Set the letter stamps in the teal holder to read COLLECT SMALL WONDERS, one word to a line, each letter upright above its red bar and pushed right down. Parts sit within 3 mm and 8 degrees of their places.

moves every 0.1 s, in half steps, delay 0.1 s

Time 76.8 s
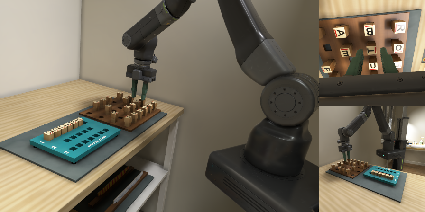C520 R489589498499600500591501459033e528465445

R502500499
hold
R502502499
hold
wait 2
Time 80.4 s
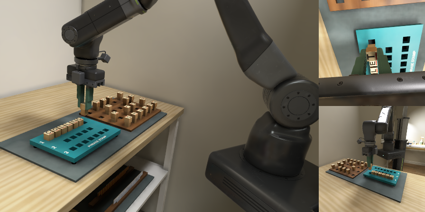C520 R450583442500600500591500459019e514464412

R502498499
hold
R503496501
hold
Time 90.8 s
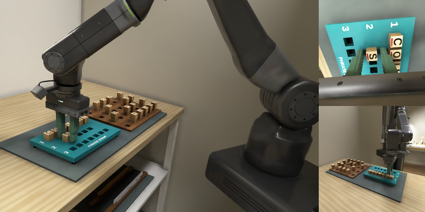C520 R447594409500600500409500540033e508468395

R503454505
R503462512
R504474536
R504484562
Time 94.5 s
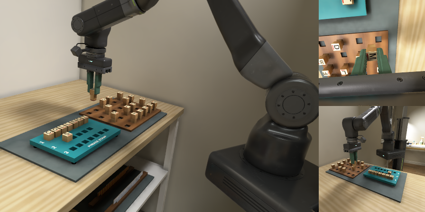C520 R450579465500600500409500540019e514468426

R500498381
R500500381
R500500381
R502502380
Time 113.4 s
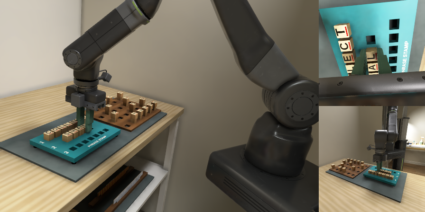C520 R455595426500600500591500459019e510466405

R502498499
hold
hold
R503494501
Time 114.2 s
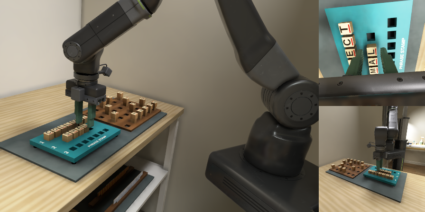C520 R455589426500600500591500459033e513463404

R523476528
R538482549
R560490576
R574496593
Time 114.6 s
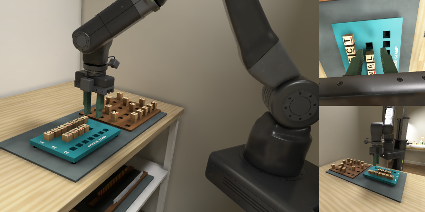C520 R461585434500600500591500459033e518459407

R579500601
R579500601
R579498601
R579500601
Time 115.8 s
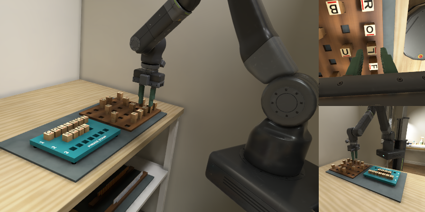C520 R497589483500600500591500459033e532458438

R502516499
R502532499
R501532497
R501518497501500502467
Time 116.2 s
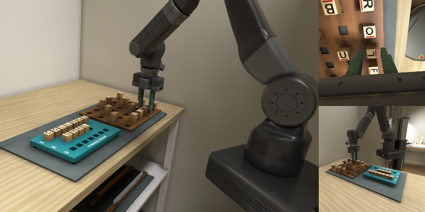C520 R497594483500600500591500459033e530460439

R503508498
R502502499500500500500
R502498499
hold
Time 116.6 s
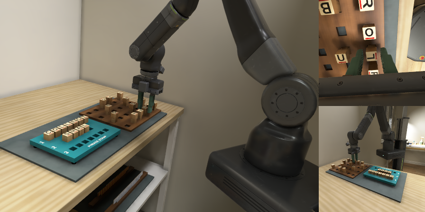C520 R497596483500600500591500459027e529461440

hold
R502496499
R502478499
R502456499
R500438496
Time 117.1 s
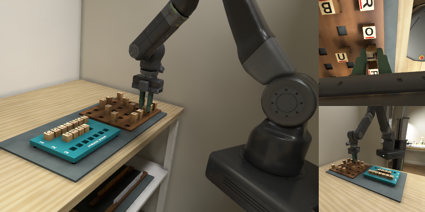C520 R497594483500600500591500459019e530460439

R495432492
R481444474
R467464455
R448482433
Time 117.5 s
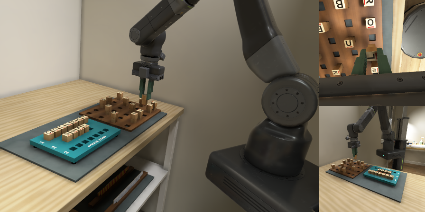C520 R495581480500600500591500459019e536453433

R435494416
R431498407
R431500407
R429498408
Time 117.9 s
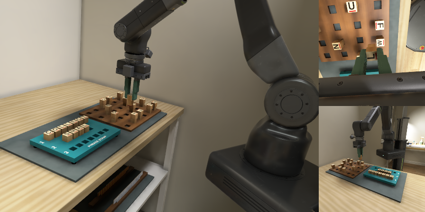C520 R482579463500600501591500459019e531453423

R429500408
R429504408
R434510412
R447516427
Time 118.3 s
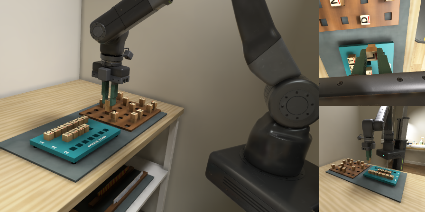C520 R466579443500600501591500459019e524455413

R462520448
R481512474
hold
R503498501
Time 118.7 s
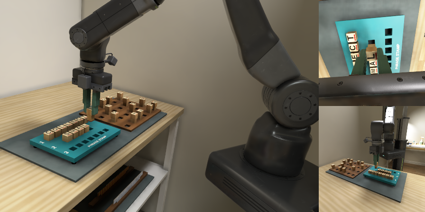C520 R457583432500600500591500459019e518459407

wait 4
R503498501
hold
hold
R502514499
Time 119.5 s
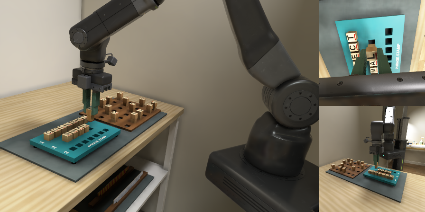C520 R457583432500600500591500459019e518459407

R502530499
R502532499
R503526501
R503520501
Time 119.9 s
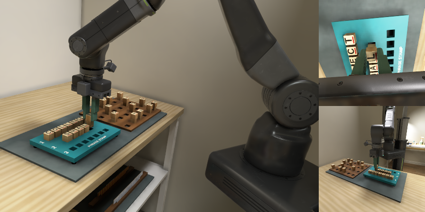C520 R457589432500600500591500459019e515462407

R502520499
R502522499
R503528501
R503528501
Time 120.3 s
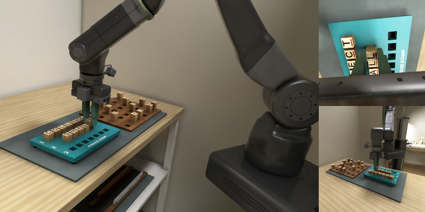C520 R457593432500600500591500459019e513464408

R503526501
R503520501
R503516501
hold
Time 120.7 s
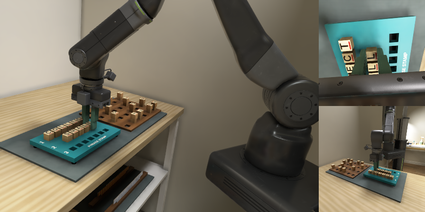C520 R457595432500600500591500459019e511465408

hold
R503508501500500500510
R503500501500500500514
hold
hold
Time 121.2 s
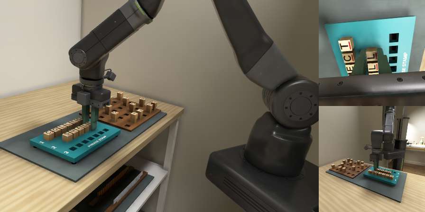C520 R457595432500600500591500459019e511465408

hold
R502492499
R502474499
R503456501
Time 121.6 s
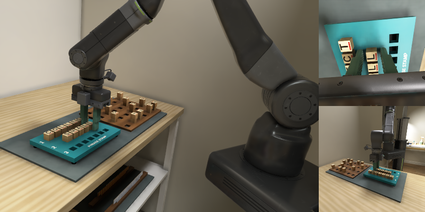C520 R457595432500600500591500459033e511465408

R507454503
R513462509
R528474525
R546484546
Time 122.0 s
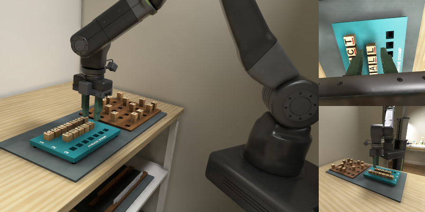C520 R458587433500600500591500459033e517460408

R570492569
R588496586
R597504592
R593510590
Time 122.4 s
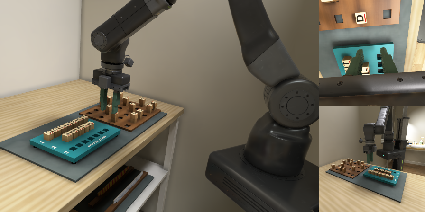C520 R472585447500600500591500459033e524456415

R575518573
R555522553
R529516527
R510504508
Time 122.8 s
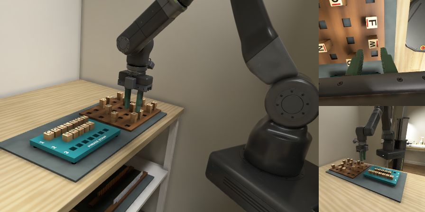C520 R488588463500600500591500459033e529455425

hold
hold
hold
R502516499
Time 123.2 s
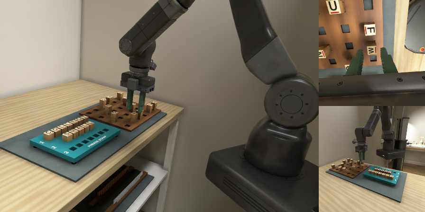C520 R489589464500600500591500459033e529455426

R502532499
R503532501
R503518501500500500467
R503508498
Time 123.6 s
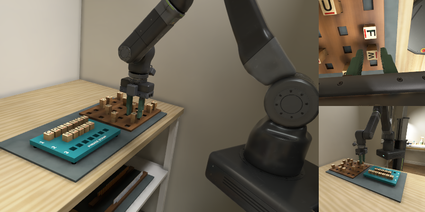C520 R489595464500600500591500459033e525458428

hold
hold
hold
R503498501
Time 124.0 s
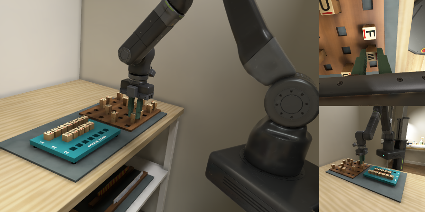C520 R489596464500600500591500459019e525459428

R503494501
R502478499
R502456499
R500438496
R497432488
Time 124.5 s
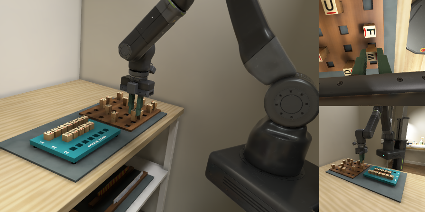C520 R489591464500600500591500459019e527456427

R486444466
R471464443
R455482415
R445494395
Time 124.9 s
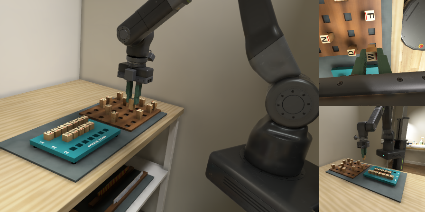C520 R485580457500600500591500459019e533451420

R440498384
R440500384
R440500384
R440500384
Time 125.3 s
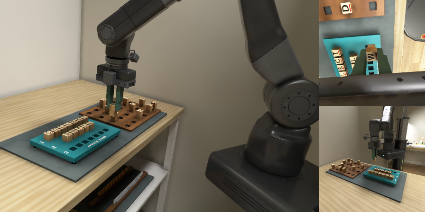C520 R472579433500600501591500459019e529451407

R440504384
R443508389
R454516409
R468520435
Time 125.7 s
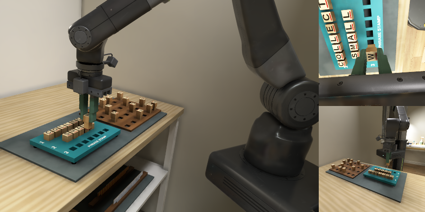C520 R459580408500600501591500459019e523455395

R484514467
R496504490
hold
hold
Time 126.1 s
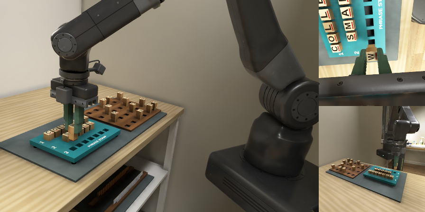C520 R455583399500600500591500459019e519458390

hold
hold
R500516500
R500532500
R500532500
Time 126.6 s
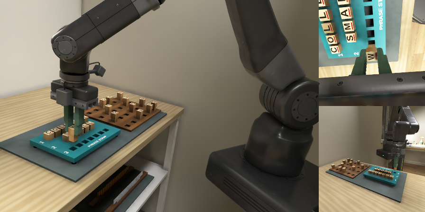C520 R454586399500600500591500459019e518459390

R503524501
R503520501
R503520501
R503522501
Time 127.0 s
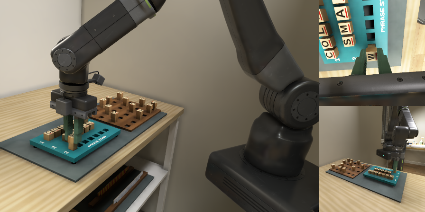C520 R454591399500600500591500459019e515462390

R503528501
R503528501
R503526501
R503522501
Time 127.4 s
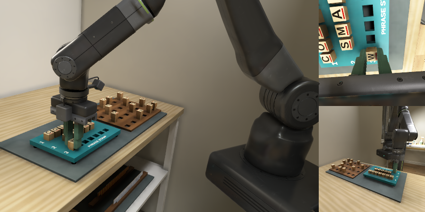C520 R454595399500600500591500459019e512464389

R503516501
R503516501
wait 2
R503508501500500500510
R503502501500500500514
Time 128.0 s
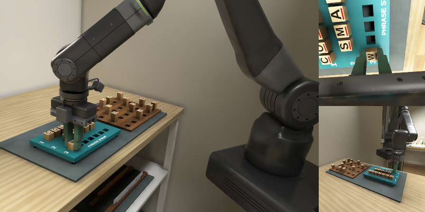C520 R454595399500600500591500459019e512465389

R503500501
hold
hold
R503494501
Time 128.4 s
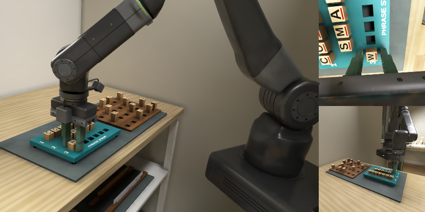C520 R454596399500600500591500459033e512465389

R503474501
R503456501
R503454505500502500500
R508464512500506500500
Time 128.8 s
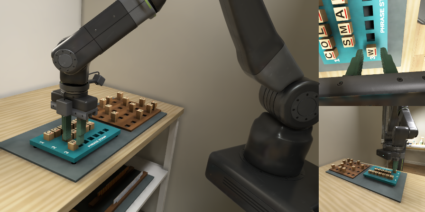C520 R455590400500600500591500459033e515462390

R519474533500516500500
R532484558500528500500
R545490590500544500500
R557496611500554500500
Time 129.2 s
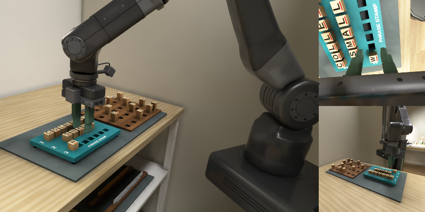C520 R459585409500600500584500445033e519458394

R562498619500558500500
R564500618500558500500
R563500621500558500500
R563500621502558499500
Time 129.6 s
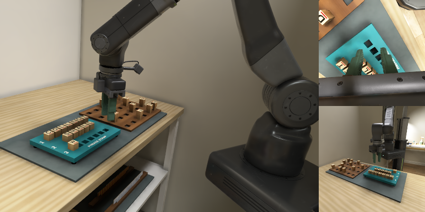C520 R472585434500600499553500415033e524454407

R563500621502558499500
R564498618502558499500
R562498619502558499500
R563500621502558499500
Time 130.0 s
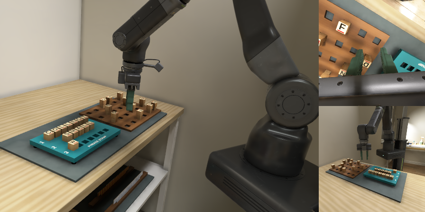C520 R486585460500600500512500401033e529454421

R563506621500558500500
R561510615501556502500
R550518594502546499500
R536522567502534499500
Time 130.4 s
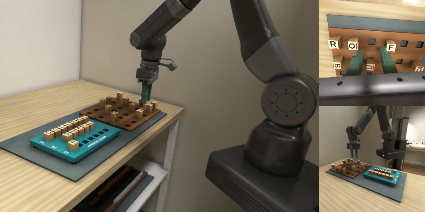C520 R498587486500600499470499405033e534456437

R520514535502518499500
R506504510
hold
hold
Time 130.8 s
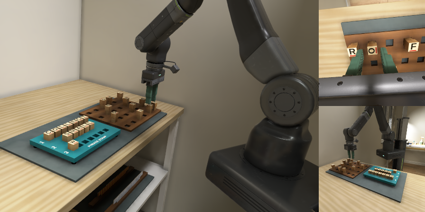C520 R502589493500600500459500409033e534459443

hold
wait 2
R501500497
hold
hold
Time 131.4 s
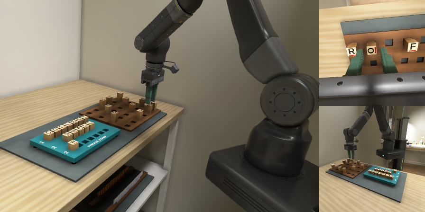C520 R502589492500600500459500409033e534459443

hold
R502514499
R502530499
R502532499
R502520499501500502467
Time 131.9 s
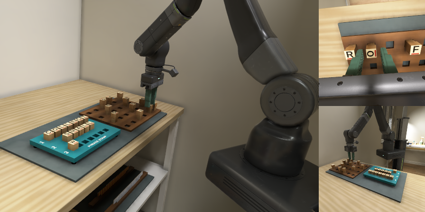C520 R502594492501600500459500409033e532461444

hold
hold
hold
hold
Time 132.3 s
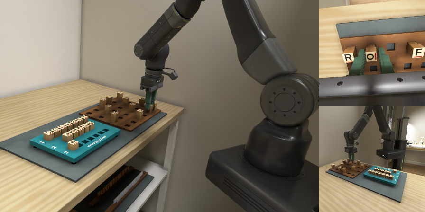C520 R502595492500600500459500409019e531462445

R502500499
R502496499
R502478499
R502456499
R500438496500498500500
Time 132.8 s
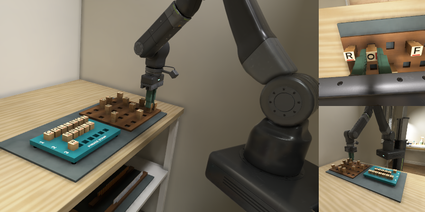C520 R502593492500600500459500409019e532461445

R497432488500494500500
R487444468500484500500
R473464443499472498500
R456482416500458500500
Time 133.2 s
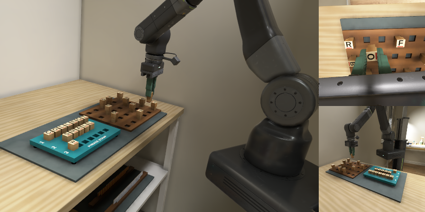C520 R499580487500600500467500406019e537455438

R448494396500446500500
R446498385500442500500
R444500386498442501500
R444500386498442501500
